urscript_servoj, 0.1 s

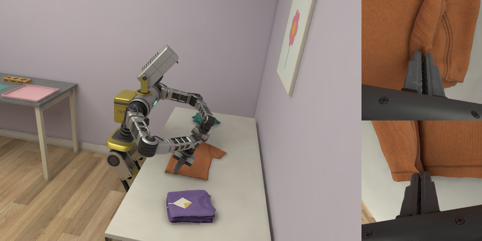R joints 81 61 -95 113 -82 93 -38, 318 -260 813, -37 1 -93, 93 -1 -37, 2. L joints 78 20 -90 88 -81 98 -42, 371 55 812, -40 6 -92, -85 35 39, 4. Torso joints 333. Base. Camera 514 -1608 1735, -13 90 -41, 98 18 8
servoj([1.4083, 1.0713, -1.6502, 1.9686, -1.4251, 1.6295, -0.6676]) # right
rq_move(250) # right
servoj([1.3627, 0.3441, -1.5631, 1.5360, -1.4062, 1.7041, -0.7343]) # left
rq_move(246) # left
set_torso([0.333])
set_base([0.000, 0.000, 0.0000])

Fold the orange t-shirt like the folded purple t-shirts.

rq_move(255) # right
servoj([1.3625, 0.3463, -1.5657, 1.5454, -1.4068, 1.7047, -0.7176]) # left
rq_move(253) # left
